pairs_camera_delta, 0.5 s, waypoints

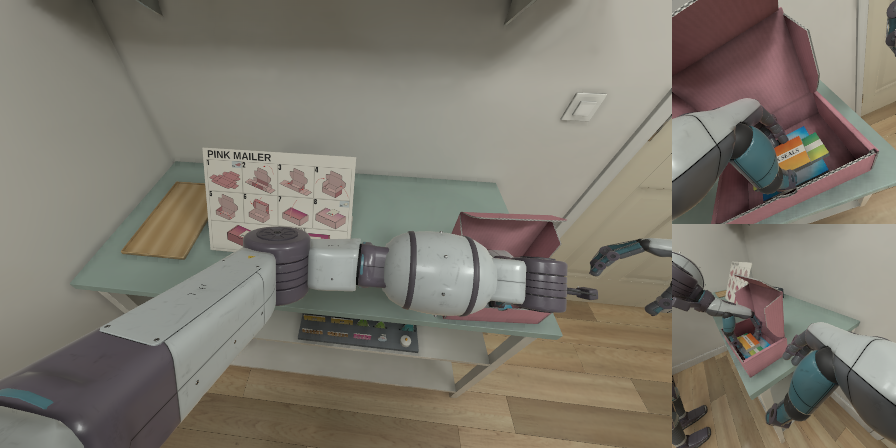R 646 141 628, -49 78 39, -54 -62 57, 91, tips 21 2 154, 30 114 155, 5 114 155. L 389 165 712, 10 68 73, -5 73 -68, 50, tips 21 -22 153, 30 -92 155, 6 -93 154. Base. Head 6 47. Camera 1483, 0 -68 -73

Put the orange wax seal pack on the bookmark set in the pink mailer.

R: position x=+0 y=+0 z=+0 grip=-1 thumb thumb_x=+0 thumb_y=+0 thumb_z=+0 index index_x=+0 index_y=-1 index_z=+0 middle middle_x=+0 middle_y=+0 middle_z=+0 | L: position x=+0 y=-1 z=+1 rotation rx=-0.1 ry=+0.0 rz=+0.0 grip=+7 thumb thumb_x=+0 thumb_y=+4 thumb_z=+0 index index_x=+0 index_y=-5 index_z=+0 middle middle_x=+0 middle_y=-4 middle_z=+0
